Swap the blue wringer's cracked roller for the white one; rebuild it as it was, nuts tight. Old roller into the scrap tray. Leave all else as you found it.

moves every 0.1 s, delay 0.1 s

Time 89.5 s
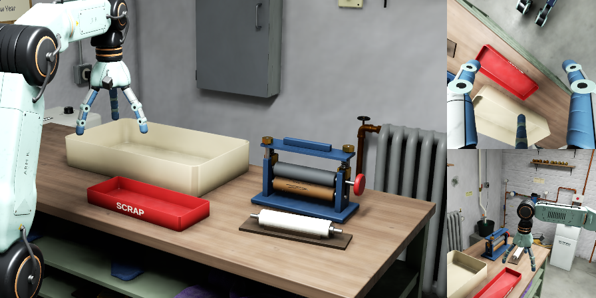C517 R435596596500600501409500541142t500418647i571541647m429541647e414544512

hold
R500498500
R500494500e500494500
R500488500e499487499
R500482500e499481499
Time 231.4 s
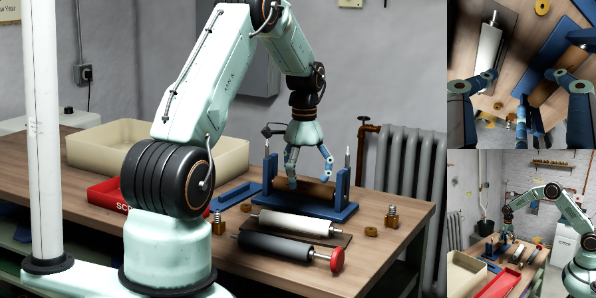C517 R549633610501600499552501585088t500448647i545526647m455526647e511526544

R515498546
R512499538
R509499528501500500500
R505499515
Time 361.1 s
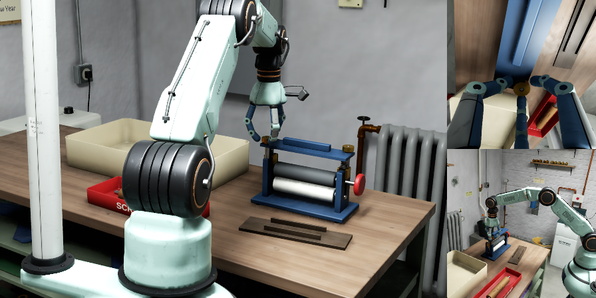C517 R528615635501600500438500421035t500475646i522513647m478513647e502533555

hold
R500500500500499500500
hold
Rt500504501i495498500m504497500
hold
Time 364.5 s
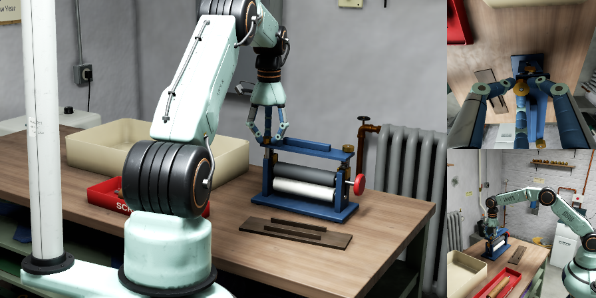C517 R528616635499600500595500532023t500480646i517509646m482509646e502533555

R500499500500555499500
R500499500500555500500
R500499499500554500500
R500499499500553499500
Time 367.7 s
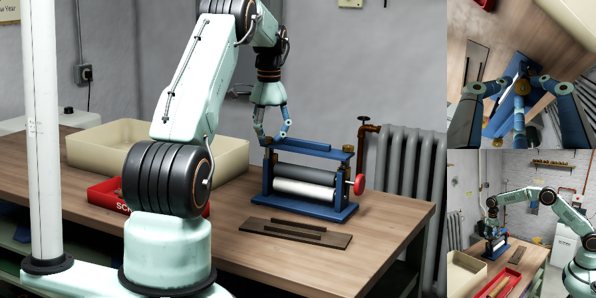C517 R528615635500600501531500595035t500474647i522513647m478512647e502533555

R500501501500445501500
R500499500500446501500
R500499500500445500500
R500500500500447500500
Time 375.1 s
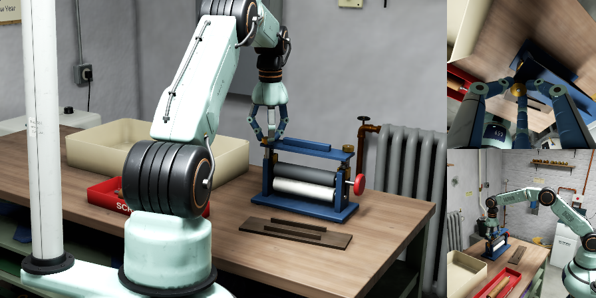C517 R529616636500600501588500452024t500477647i512510645m483513647e502534555

Rt500490499i513506500m490504499
Rt500486499i517508501m485506499
Rt500491500i514506501m489505500
Rm494502500
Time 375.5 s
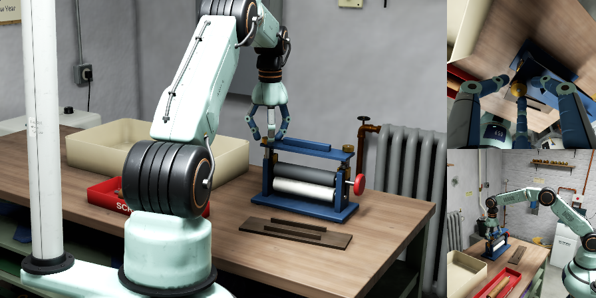C517 R529616636500600501588500452048t500465646i525516646m472517646e502534555

hold
Rt500501500
R499493500i501500500
R497482499
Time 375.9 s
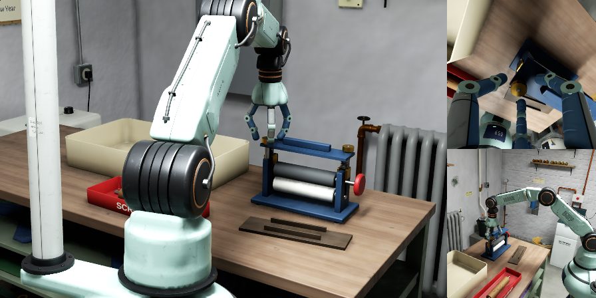C517 R529615636500600501588500452055t500464647i530518646m469518646e502533555

R496469497
R495458494
R489462483
R479478467
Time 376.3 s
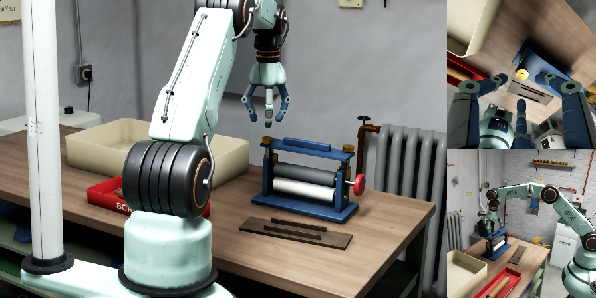C517 R527601633501600501588500452055t500464647i530517646m469518646e501529552

R473490457
R472495454
R475496459
R481497469
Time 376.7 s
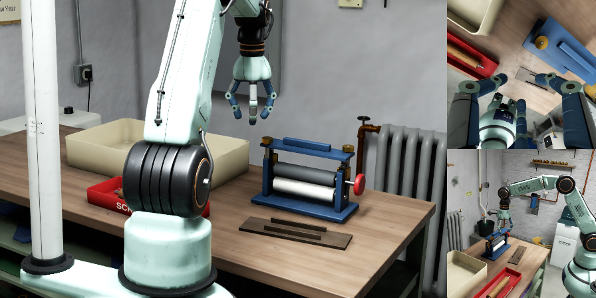C517 R514596613501600501588500452055t500464647i530517646m469518646e492510532

R488498480
R495500492
R499500499
hold
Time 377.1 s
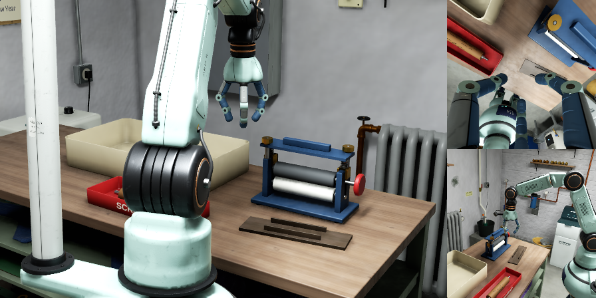C517 R511596608501600501588500452055t500464647i530517646m469518646e490507527

hold
hold
hold
hold
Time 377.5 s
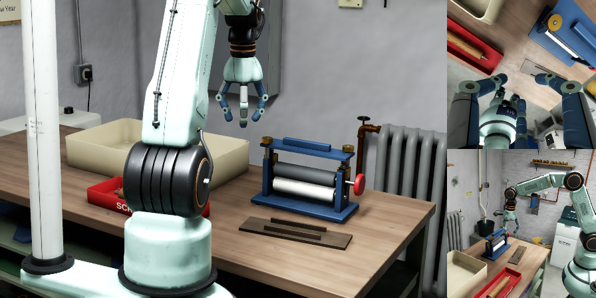C517 R511596608500600501588500452055t500464647i530517646m469518646e490507527

hold
hold
hold
hold
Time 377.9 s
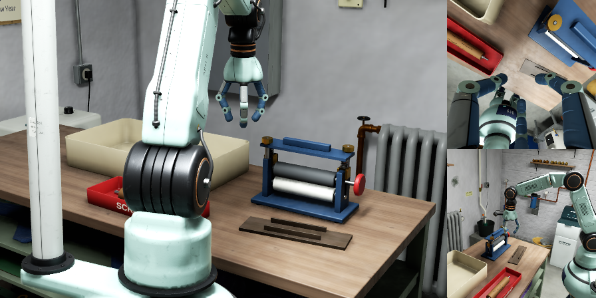C517 R511596608500600501588500452055t500464647i530517646m469518646e490507527

done
